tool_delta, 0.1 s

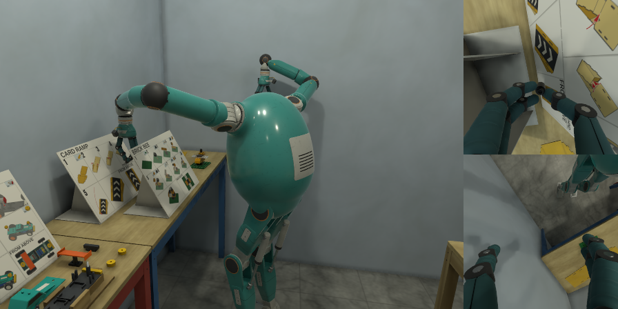R 196 188 2001, -1 100 -1, -65 -1 -76, 126, tips 0 -75 146, 12 74 147, -12 74 147. L -442 378 1360, -1 100 -1, -93 -1 37, 8, tips 0 14 145, 12 -14 147, -12 -10 146. Base. Camera 568, 0 26 97, 100 -2 0

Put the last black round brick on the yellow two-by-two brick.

R500500500 L432514499500499513492t500496499i500505498m500501500 B500500500
